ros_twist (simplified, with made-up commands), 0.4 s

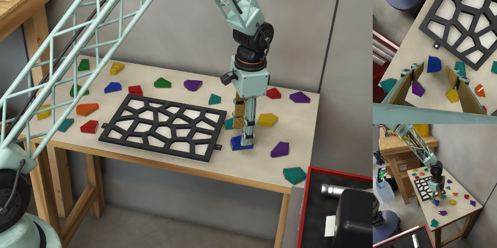R 737 -408 908, 0 0 -100, 89 46 0, 78. Camera -609 -572 1935, 77 20 -60, 27 -96 2

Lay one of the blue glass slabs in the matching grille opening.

twist: {linear: {x: -0.001, y: -0.002, z: -0.043}, angular: {x: 0.00, y: 0.00, z: 0.00}}
gripper: {position: 0.067}
